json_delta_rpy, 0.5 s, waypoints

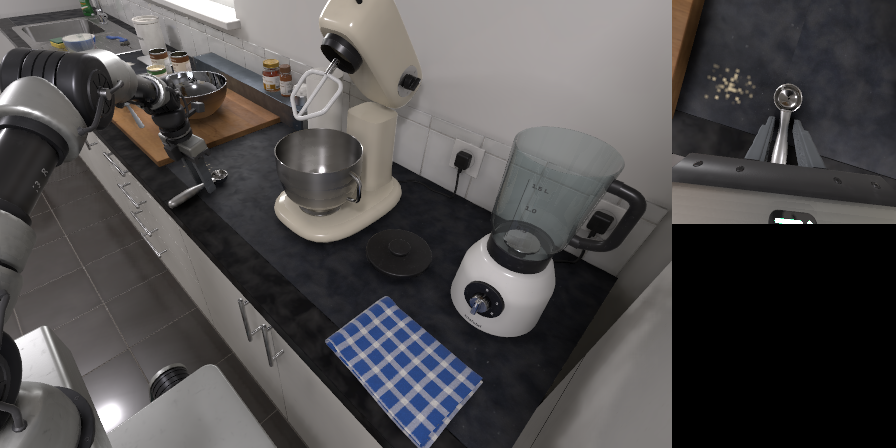R 495 526 924, 19 3 -98, 18 -98 0, 34. Camera 183 -325 1521, 52 54 -66, 73 -68 1

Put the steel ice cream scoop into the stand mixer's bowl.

{"arm": {"position": {"x": 1.4, "y": -2.7, "z": 17.9}, "rotation": {"roll": -0.1, "pitch": -1.8, "yaw": 1.0}, "grip": 0.00}}
